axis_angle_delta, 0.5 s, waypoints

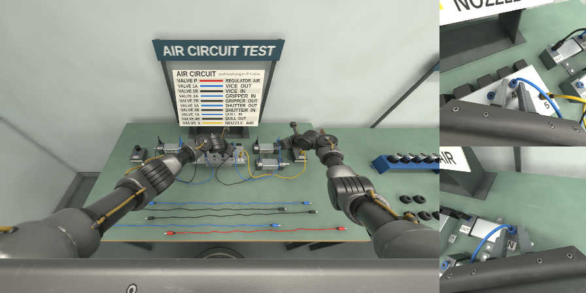R 715 -338 69, 57 30 -77, 47 -88 1, 22. L 683 -61 63, 50 -40 -77, -63 -78 0, 22. Base. Head 0 52. Camera 127 -1 775, 62 0 -78, 0 -100 0

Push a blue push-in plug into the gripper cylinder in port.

right position: -5.5 -2.8 10.3; rotation: -0.78 0.58 0.25 0.1
left position: -4.8 3.9 10.3; rotation: -0.10 -0.99 0.10 0.4
base: 0.0 0.0 0.0
